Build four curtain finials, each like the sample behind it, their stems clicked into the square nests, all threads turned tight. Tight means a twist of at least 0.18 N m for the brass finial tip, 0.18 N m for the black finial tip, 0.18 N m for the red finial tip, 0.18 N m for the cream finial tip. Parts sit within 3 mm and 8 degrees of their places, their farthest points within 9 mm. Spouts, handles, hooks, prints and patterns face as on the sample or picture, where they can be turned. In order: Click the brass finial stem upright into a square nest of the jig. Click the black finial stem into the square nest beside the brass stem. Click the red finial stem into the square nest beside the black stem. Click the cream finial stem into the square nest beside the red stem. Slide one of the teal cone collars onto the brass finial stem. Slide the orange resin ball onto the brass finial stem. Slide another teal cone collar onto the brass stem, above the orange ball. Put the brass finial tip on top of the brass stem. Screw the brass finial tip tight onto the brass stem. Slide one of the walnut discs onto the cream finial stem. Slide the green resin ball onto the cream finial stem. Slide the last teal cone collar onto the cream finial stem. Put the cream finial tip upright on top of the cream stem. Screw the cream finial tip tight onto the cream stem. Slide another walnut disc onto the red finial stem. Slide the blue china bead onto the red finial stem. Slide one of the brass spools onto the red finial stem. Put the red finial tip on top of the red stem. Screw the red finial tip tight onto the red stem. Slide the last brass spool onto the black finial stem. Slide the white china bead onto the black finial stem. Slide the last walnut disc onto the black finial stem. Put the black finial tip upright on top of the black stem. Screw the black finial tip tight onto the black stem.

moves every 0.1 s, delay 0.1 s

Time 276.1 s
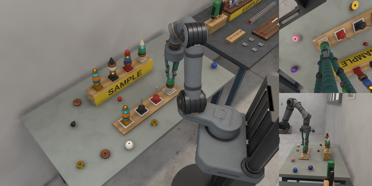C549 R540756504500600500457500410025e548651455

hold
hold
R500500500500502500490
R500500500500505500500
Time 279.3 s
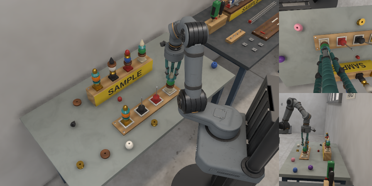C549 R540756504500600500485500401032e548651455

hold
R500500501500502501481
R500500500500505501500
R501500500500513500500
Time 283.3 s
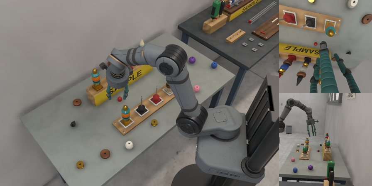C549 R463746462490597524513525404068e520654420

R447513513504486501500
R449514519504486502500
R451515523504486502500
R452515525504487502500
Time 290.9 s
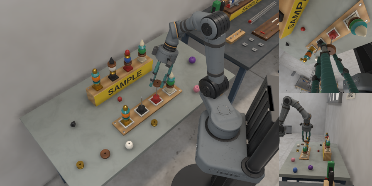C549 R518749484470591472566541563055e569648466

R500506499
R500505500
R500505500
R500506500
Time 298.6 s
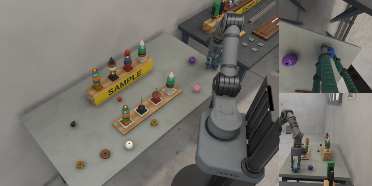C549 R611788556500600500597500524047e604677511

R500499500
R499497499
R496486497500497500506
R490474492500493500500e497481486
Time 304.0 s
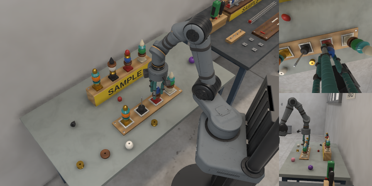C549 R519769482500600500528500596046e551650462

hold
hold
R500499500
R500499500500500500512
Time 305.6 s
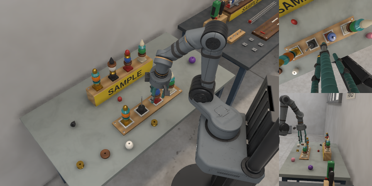C549 R517759467493598517551489585058e564646446

R498518476503508502500e486503506
R499522477504508503500e478505498
R498523477504508503500e476507491
R498525475503509503500e472511484
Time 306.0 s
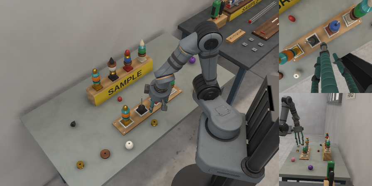C549 R517768456492597525561485578058e556648445

R499524478503508503500e475513481
R499514487501505502500e487509489
hold
hold
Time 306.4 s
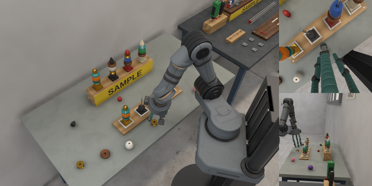C549 R516774450491596528567485573058e549652439

hold
hold
R499501499497506500496
R498502499495513500500e500502507
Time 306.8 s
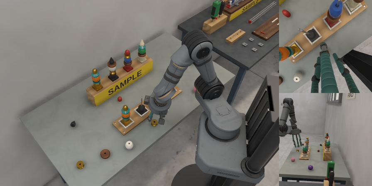C549 R516774450492596526569487571058e549652440

R498502499494515500500
R498502499493515500500
R498502498493515501500e500503509
R497503498493515501500
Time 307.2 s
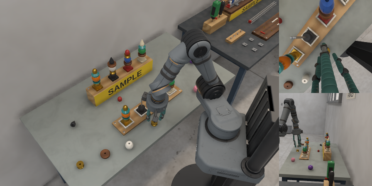C549 R515775449497598518584493554054e548653443

R498502499493515500500
R497502499493515500500
R497502498493515501500
R498502498494515501500
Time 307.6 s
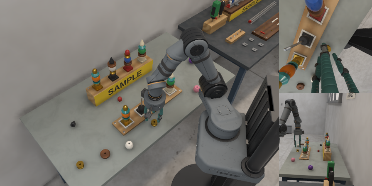C549 R514776449499600508594498533054e547654447

R498502499494515500500
R497502499494514500500
R498501499496508500500
hold
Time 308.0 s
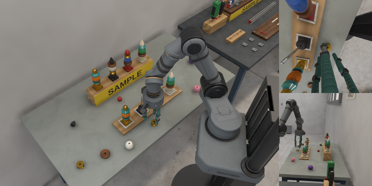C549 R513777448500600500599500515054e546654450

hold
R500500500500500500500
hold
hold
R501510500
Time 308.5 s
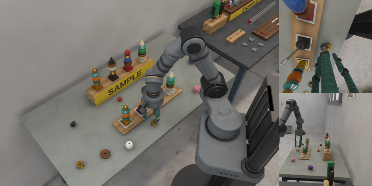C549 R513777448500600500599500515054e546654450

R500521500
R500526500
R500523500
R501514499
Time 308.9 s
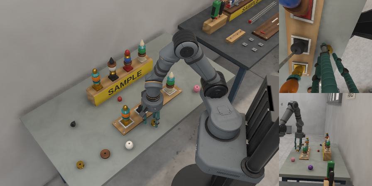C549 R513787448501600500599499515054e538660449

hold
hold
hold
R499500501500500500481
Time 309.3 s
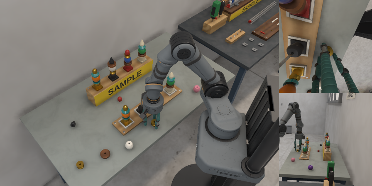C549 R513788448500600500599500515054e537660449

R499501500
R500501500
hold
hold
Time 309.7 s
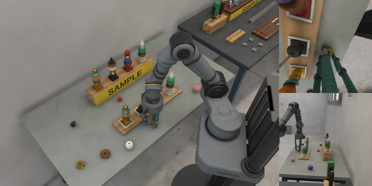C549 R513788448500600500599500515040e537661449

hold
hold
R500496500500499500505
R500483500500494500500
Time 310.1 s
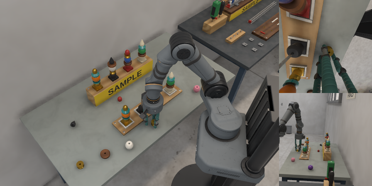C549 R513787448500600500599500516040e538660449

R500469501500489500500
R501460505500485500500
R502457511500482500500
R503458519500481499500
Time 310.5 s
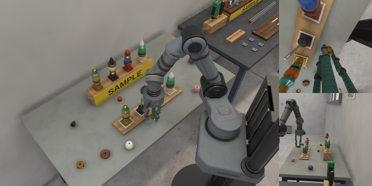C549 R514771451499600500593501537040e551652451

R503460526500481499500
R504465532500481499500
R505471537500482500500
R506478542500482500500
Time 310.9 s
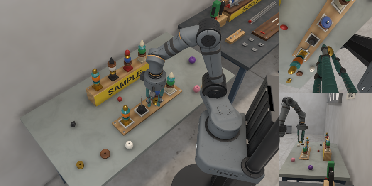C549 R515756464500600499579501561040e563648455

R506484544501481500500
R506491542501483500500
R505496536501486500500
R503498522501492499500
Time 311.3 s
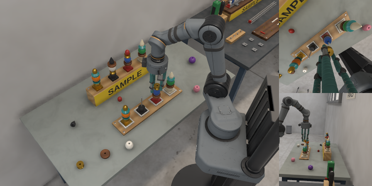C549 R518751481500600499561501579040e565649461

hold
R499500500501499500500
hold
hold
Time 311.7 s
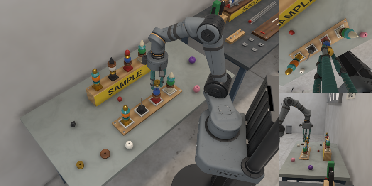C549 R518751483500600500559500581040e565649461

hold
R500501499
R500503499
R499505499
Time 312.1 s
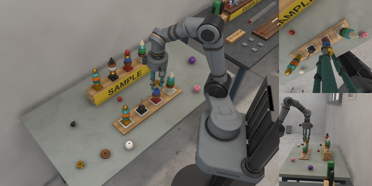C549 R518751483500600500559500581040e565649461

R499506499
R499505500
R500505500
R500505500500501501500
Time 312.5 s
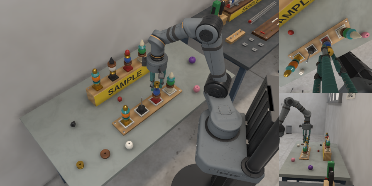C549 R518754483500600500559500581040e563650462

R500505500
R500505500
R500506500
R500506500
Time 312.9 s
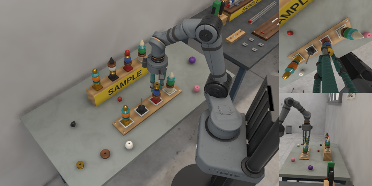C549 R518756483500600500560500580040e563650462

R500505500
R499505500
R499505500
R499506500
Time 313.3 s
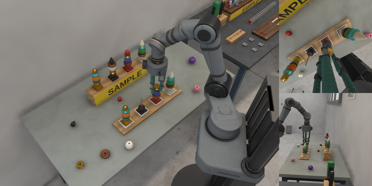C549 R518759483500600500560500580040e561651463

R500506499
R500505500
hold
hold
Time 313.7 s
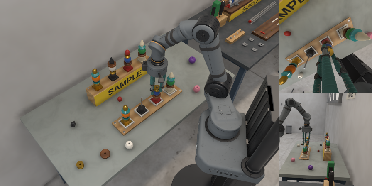C549 R518761483500600500560500580040e560651464

R499500500500500500512
hold
hold
hold
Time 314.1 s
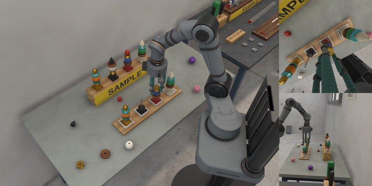C549 R518761483500600500560500580052e560651464

hold
R500490500500496500500
R499476500500491500500
R493470500500487500500
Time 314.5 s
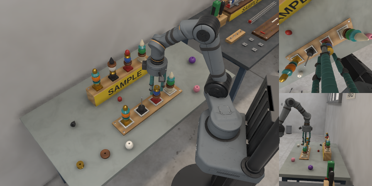C549 R517756483499600500554500584052e563650462

R484472501500484500500
R471484502500482499500
R459499502500482499500
R453513502500482499500e458517510
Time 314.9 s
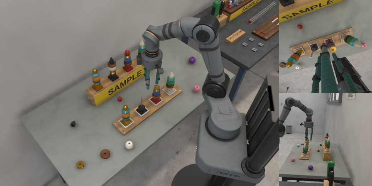C549 R506749484500600500531500595052e555652463

R452521503500482500500
R455527503500482501500
R457532503501482501500
R459535503501482501500
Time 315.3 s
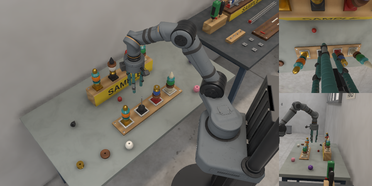C549 R488758485501600499508501600052e540659466

R461536502500483501500
R465535502500484501500
R469532502501486502500
R479522501501490502500
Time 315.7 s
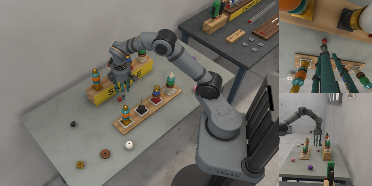C549 R471774486501600500480501598052e519674468

R490509500
R498501501
hold
hold
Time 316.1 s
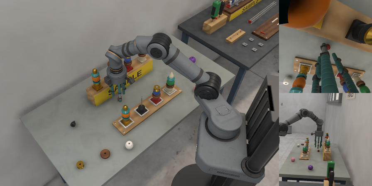C549 R468777486500600500476500597052e517676468

hold
hold
R501511500500500500493
R501522501
R501526501
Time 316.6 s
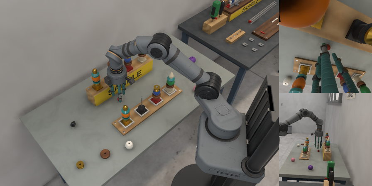C549 R469780486500600500476500597050e516678469

R501523501
R502514500
R501504500
hold
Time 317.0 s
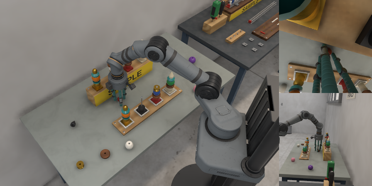C549 R469788486500600500476500597045e515681470

hold
R500501500500500500481
hold
R500501500
hold
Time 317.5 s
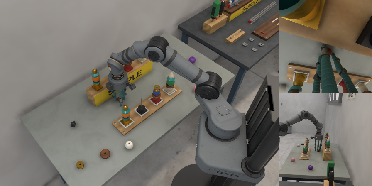C549 R469788486500600500476500597037e515682470

hold
hold
hold
R500496500500499500500
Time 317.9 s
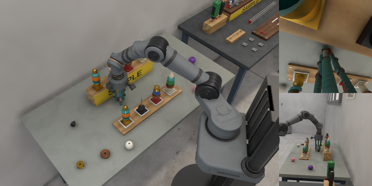C549 R469788486500600500476500597031e515682470

R501484500500494500505
R503471500500488500500
R507463500500485500500
R512462499500483499500
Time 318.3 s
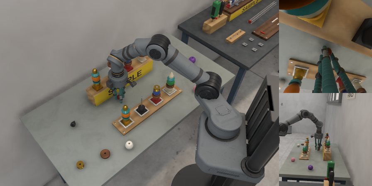C549 R470780486500600500465500594031e519675469

R519464499500482499500e524478496
R525467499500482499500e528480497
R531469500500482500500
R535473500499482499500
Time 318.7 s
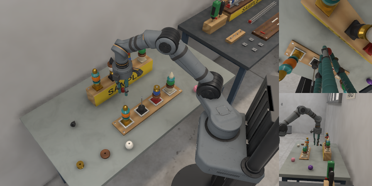C549 R479764486499600501441499581031e532665467

R538477499499482499500
R540481499500482499500
R542485499500482499500
R544488499500482499500
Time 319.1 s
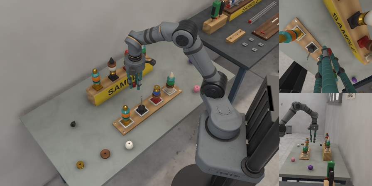C549 R493755486499600501423499564031e544658466

R545492499499482499500
R545495499499482499500
R542497499500484499500
R536499499500486499500
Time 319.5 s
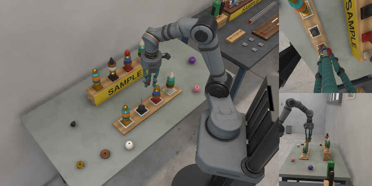C549 R515751485499600500407499538031e565650463

R520500499500492499500
R507500500
hold
hold
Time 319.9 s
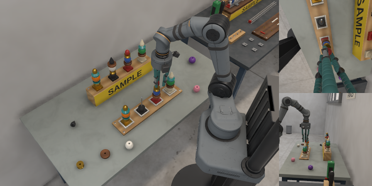C549 R523751485500600501404499528031e569649462

hold
hold
hold
hold
hold
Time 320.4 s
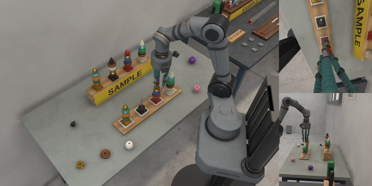C549 R523751485500600501404500528031e569650462

R500501500499500500500
R501503500
R501505500
R501505499
R500505499
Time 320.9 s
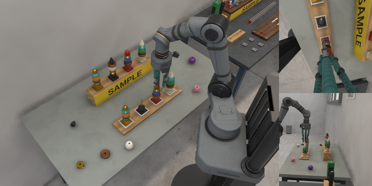C549 R523753485500600500404500528031e568650463

R500506500
R500506500
R500505500
R500504500
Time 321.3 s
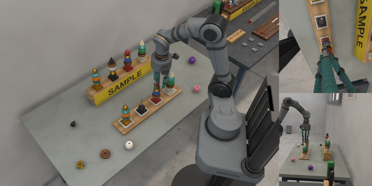C549 R523755485500600500404500528031e568650463

R500503500
R500500500
hold
hold
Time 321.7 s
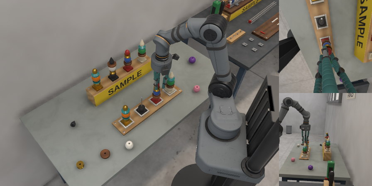C549 R523755485500600500404500529031e568650463

hold
hold
hold
R500500500500500500510
R499499500500500500506
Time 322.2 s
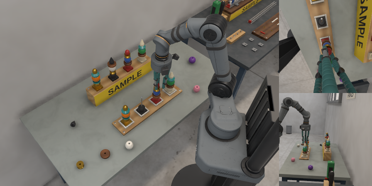C549 R523755485500600500404500529032e568650463

R494498502
R490498504
R492500503
hold
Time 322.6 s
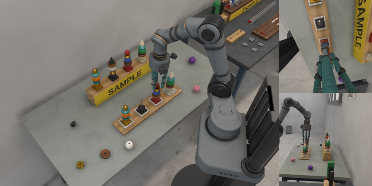C549 R520755486500600500404500528037e565651464

hold
hold
hold
hold
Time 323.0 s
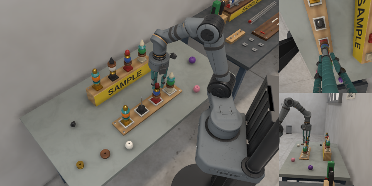C549 R520755486500600500404500528037e565651464

R500500500500522500484
R500499500500545500500
R500500500500553500500
R500500499500553499500
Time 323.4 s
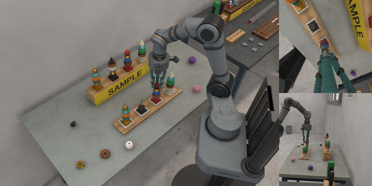C549 R520755486500600500432500573025e565650463

R500500500500553499500
R499500500500552500500
R500500500500552500494
R500500500500552500500
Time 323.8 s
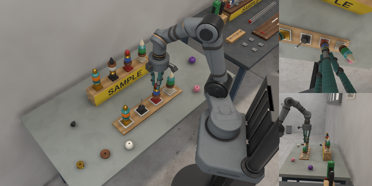C549 R520755486500600500504500600025e564650463

R499500500500552500500
R499500500500552500500e500501501
R500500500500552500500
R500500500500552500500
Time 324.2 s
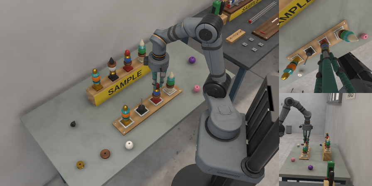C549 R520755486500600500574500567025e564650463

R500500500500553500500
R500500500500552500500
R500500500500552500500
R500500500500552500500
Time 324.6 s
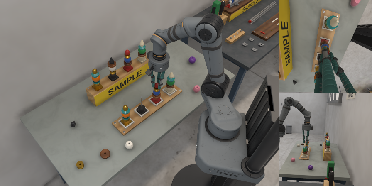C549 R520755486500600500600500494025e563649462

R500500500500552500500
R500500500499553500500
R499500500499553500500e499500500
R499500500500553500500
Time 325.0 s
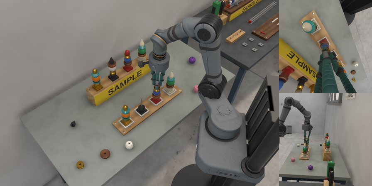C549 R520755486500600500566500425025e562649461

R500500500500552500500
R500500500500552500500
R499500500500552500500
R500500500500548500500
